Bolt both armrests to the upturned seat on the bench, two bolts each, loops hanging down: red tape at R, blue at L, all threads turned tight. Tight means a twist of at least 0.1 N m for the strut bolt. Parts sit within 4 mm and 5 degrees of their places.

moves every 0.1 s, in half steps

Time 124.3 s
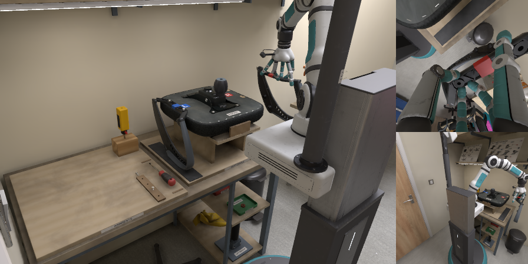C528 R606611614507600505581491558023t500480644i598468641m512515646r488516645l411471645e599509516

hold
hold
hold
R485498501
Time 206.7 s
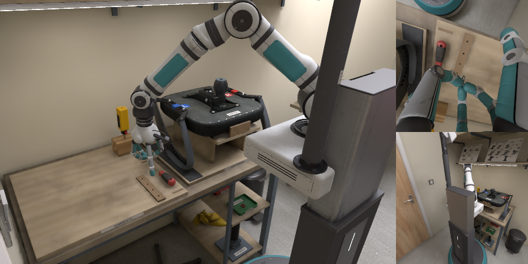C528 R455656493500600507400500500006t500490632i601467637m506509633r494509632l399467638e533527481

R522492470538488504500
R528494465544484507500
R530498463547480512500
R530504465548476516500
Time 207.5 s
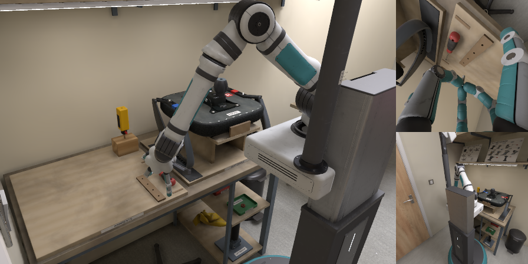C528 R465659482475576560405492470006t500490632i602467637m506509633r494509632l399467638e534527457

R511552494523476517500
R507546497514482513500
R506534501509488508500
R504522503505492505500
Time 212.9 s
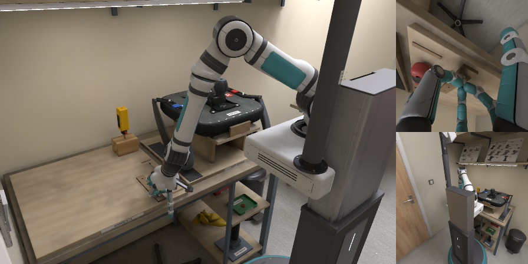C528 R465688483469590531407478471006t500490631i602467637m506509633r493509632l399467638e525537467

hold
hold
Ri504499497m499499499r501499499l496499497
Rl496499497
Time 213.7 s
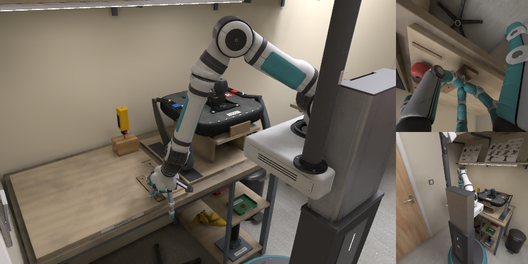C528 R465688483469590531407478471006t500491631i608465632m507510633r493510633l392465632e525537467

R504498499505500505500
R504500499507500507500
R504500499508500510500
R506500499510500512500
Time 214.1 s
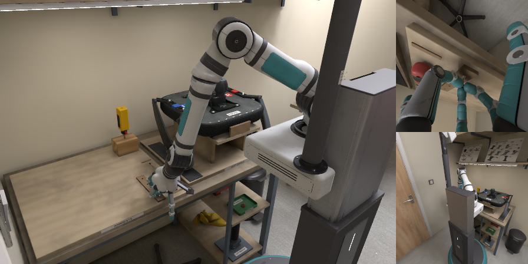C528 R465688482464587535408475469006t500491631i608465632m507510633r493510633l392465632e524538465

R507500497509500514500
R505502497509500514500
R505502497510500512500
R506502499508500510500i502499499l497499498
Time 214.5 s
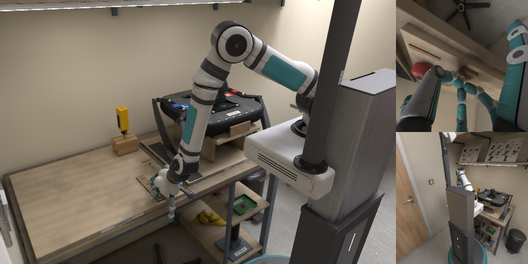C528 R466688482457581541411469468006t500491630i608465632m506510633r492510633l392465632e524540461

R506502499506500509500
Ri502499499r502499499
R502504500i502499498l499500499
Rm499499499l499500499
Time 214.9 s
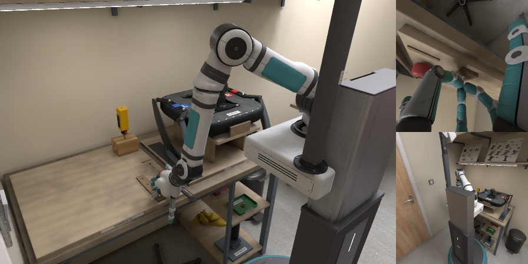C528 R466688482453577544412465466006t500491630i611464630m506509633r491510633l389464630e523542460

R504502501i501500499r503498498
hold
hold
hold
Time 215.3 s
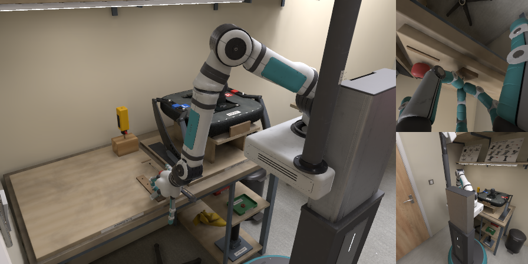C528 R466688482453577544412465466006t500492630i612464629m506509632r491510633l388464630e523542460

Rl499499499
R502498500
hold
R502496500l499500499
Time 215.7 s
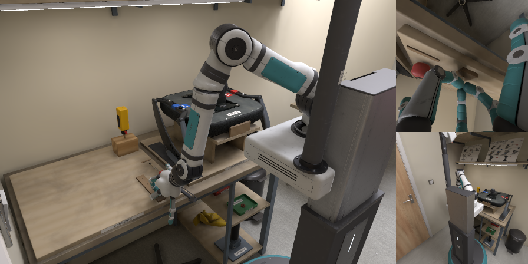C528 R466688482453577544412466466006t500492630i612464629m506509632r492511633l388463629e523542460

hold
R502496500l499500499
hold
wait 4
R500498500
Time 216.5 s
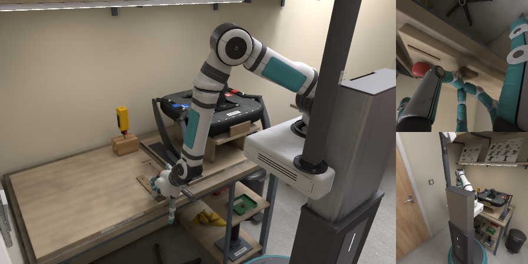C528 R466688482453577544412466466005t500492630i612464629m506509632r492510633l387463628e523541460

R498496500
R496496501
R496498501
R496498501
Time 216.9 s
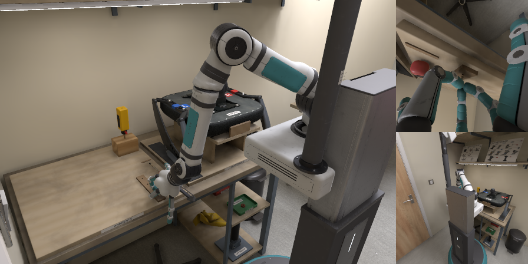C528 R465687482453577544412466466005t500492630i612464629m506509632r492510633l387463628e523541460

R498498502
hold
hold
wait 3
R500500500
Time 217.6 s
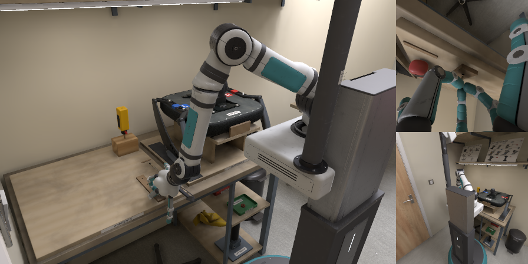C528 R464687482453577544412466466005t500492630i612464629m506509632r492510633l387463628e523542460

R498500500
R500502502
R500502502
R500502500
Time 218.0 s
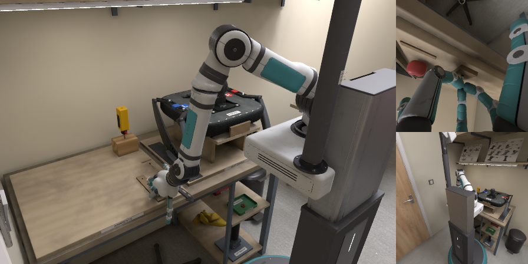C528 R463688482453577544412466466005t500492630i612464629m506509632r492510633l387463628e523542460

R502502500
hold
R502498500
hold
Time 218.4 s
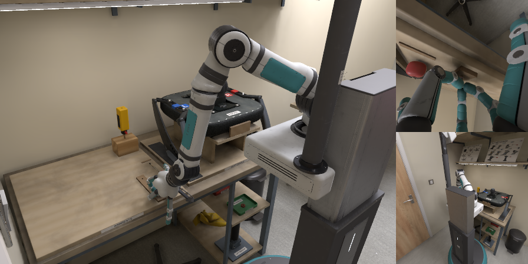C528 R464689482453577544412466466005t500492630i612464629m506509632r492510633l387463628e522543460

hold
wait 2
R504500501
hold
R504500499
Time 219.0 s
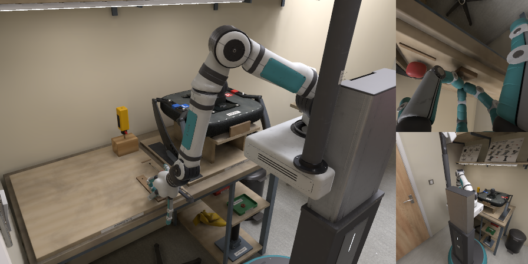C528 R464689482453577544412466466005t500492630i612464629m506509632r492510633l387463628e522543460

R504498499502500502500
R504498499501500504500
R504498499501500504500
R506498499501500506500
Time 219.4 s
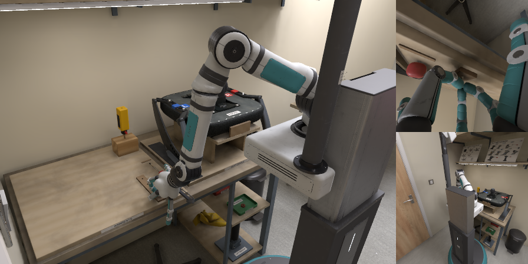C528 R464689482451575544413464466005t500492630i612464629m506509632r492510633l387463628e522543459

R506498499501500506500
R506498499503500507500
R504496501503500507500
R504496499501500506500
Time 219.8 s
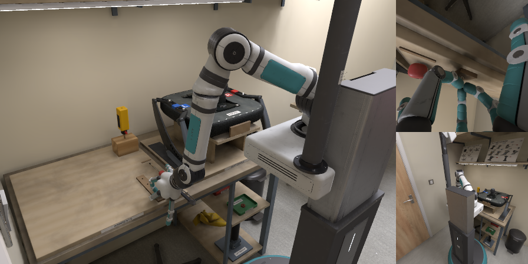C528 R465688482448572545415460466005t500492630i612464629m506509632r492510633l387463628e522544458

hold
R504498501
hold
hold
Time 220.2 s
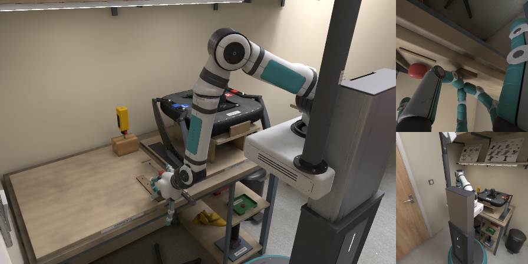C528 R465688482447572545416459466005t500492630i612464629m506509632r492510633l387463628e522544458

hold
hold
R502500498
hold
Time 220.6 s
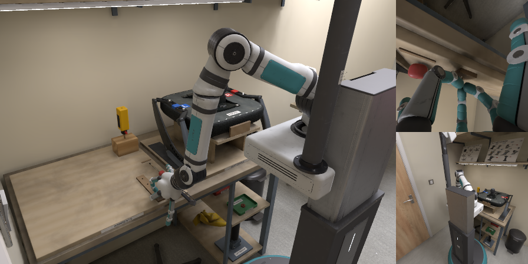C528 R465689482447572545415459466005t500492630i612464629m506509632r492510633l387463628e522544458

R504500499
R504500499
hold
R504500501
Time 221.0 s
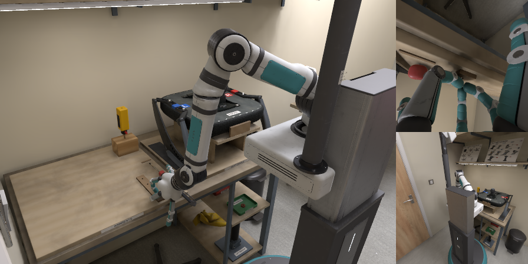C528 R465689481447572545415459466006t500491630i612464629m506509632r492511633l387463628e522545458

hold
hold
hold
hold
hold
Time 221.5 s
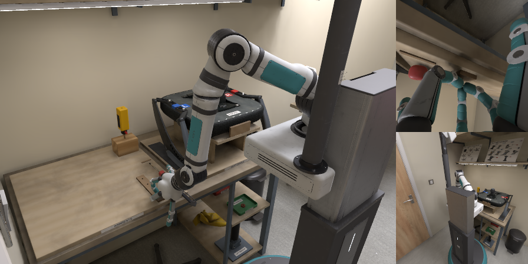C528 R465689482447572545415459466006t500491630i612464629m506509632r492511633l387463628e522545458

hold
Rr501499499
Rt500501500m500499500r500499500
Rt500499500m500501500r500501500
Rm501501500r499501500
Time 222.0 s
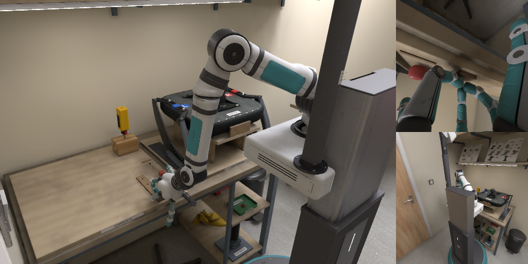C528 R466689482447572545415459466006t500491631i612464629m506509632r492511633l387463628e522545458

Rt500498500m501502500
Rt500496501m502503500r499502500
Rt500492501i501500500m504505500r497505499l500500501
Rt500491501m504506500
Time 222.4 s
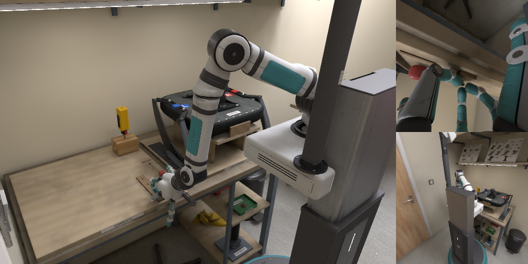C528 R466689482447572545415459466015t500485631i613464629m509512632r490514633l386463628e522545458

Rt500493501
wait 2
Rt500498501
Rt500498502
Rt500497502
R502498500
R502496500t500497502
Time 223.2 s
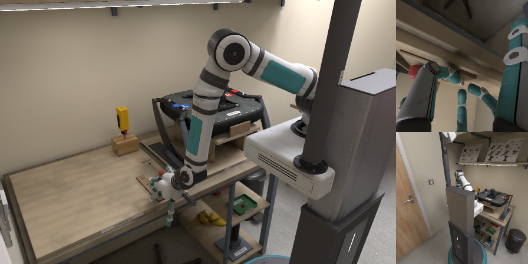C528 R465689481447572545415459466023t500481632i613464629m511516632r488516632l387463629e522545458

R504494501t500497502
R504492499t500498502
R504486499t500500501
R507482497t500501499
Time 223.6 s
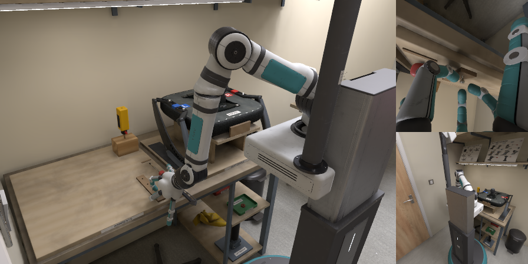C528 R466687481447572545415459466025t500478634i613464629m511516632r488516632l387463629e523543458

R509480496t500502499
R509480496
R509486498
R504492499
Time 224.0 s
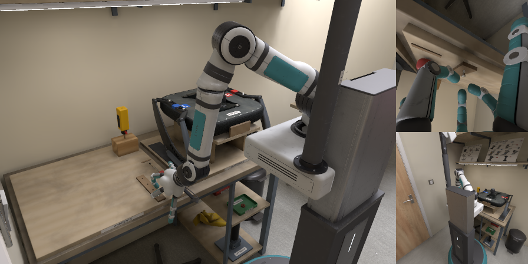C528 R467684480447572545415459466024t500480633i613464629m511516632r488516632l387463629e525540457

hold
hold
hold
hold
R502492500505500495500
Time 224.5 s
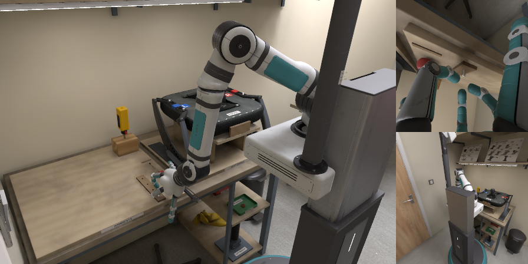C528 R468683480447572546415460466024t500480633i613464629m511516632r488516632l387463629e525540457

R502484498506498489500
R500478498508498481500
R500474500507498475500
R498476502504498472500
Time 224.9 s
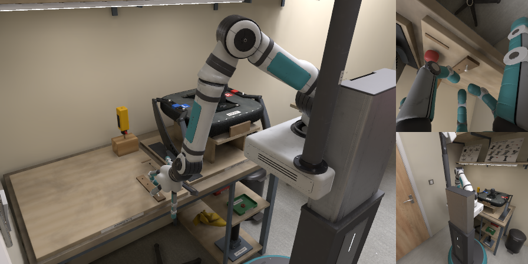C528 R468680480456575549411473462024t500480633i613464629m511516632r488516632l387463629e527536457

R497478504500498469500
R497480505498496469500
R494482507493494472500
R494486507489494473500
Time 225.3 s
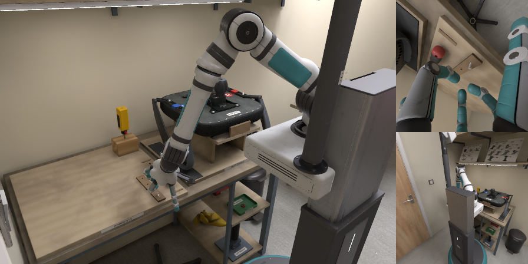C528 R467676481474586545409493460024t500480633i613464629m511516632r488516632l387463629e530532461

R496488507487492473500
R494488509485492474500
R494490509482490476500
R496492509480490478500
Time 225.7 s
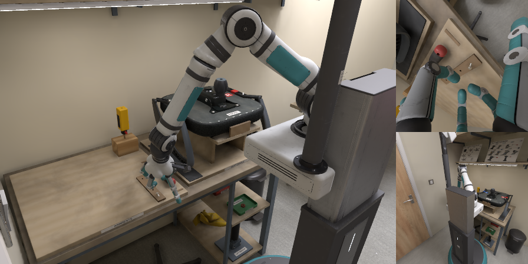C528 R465674483488594533411505454024t500480633i613464629m511516632r488516632l387463629e530530467

R496494509478490479500
R494494509473488482500
R494496509470488486500
R496496509473488490500
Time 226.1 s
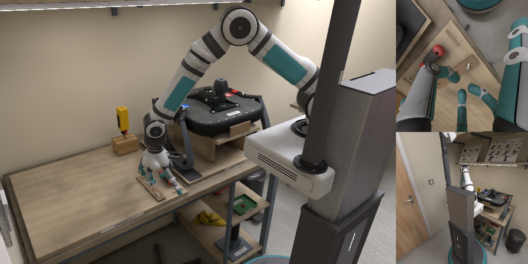C528 R464673484498599513416505446024t500480633i613464629m511516632r488516632l387463629e529531474

R496496507477490493500
R499496504482494496500
R500498502486496499500
hold
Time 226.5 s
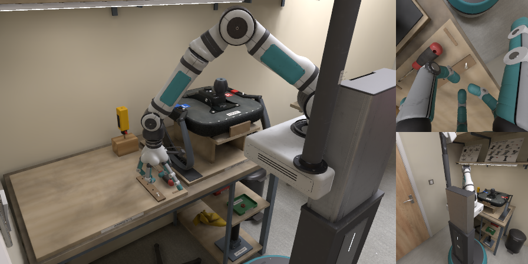C528 R463673485500600500419500442024t500480633i613464629m511516632r488516632l387463629e529532479

hold
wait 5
R504498499t500497503m502502503r498502503
Rt500482512m511514512r490514512
Rt500457517m526535518r475535518
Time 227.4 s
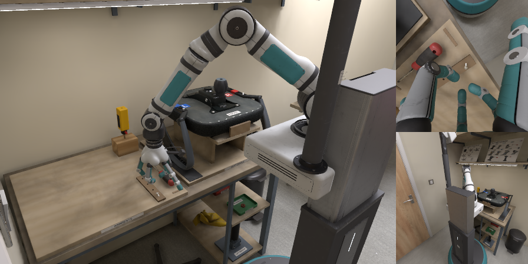C528 R463673485500600500419500442032t500476637i613464629m514519636r486519636l387463629e529532479

Rt500444512m534547513r466547513
Rt500452503m531543503r468543503
Rt500468496m520528496r479528496
Rt500484497r490513496
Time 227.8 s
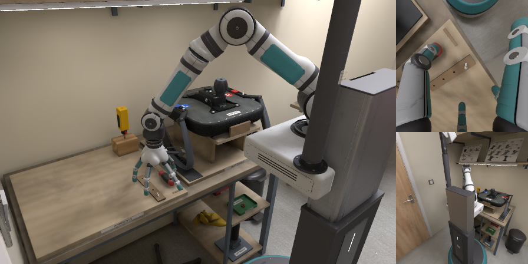C528 R463673485500600500419500442151t500417648i613464629m549567649r451568649l387463629e529532479

hold
hold
hold
R502498500500498500500t500508500m498497500r502498500
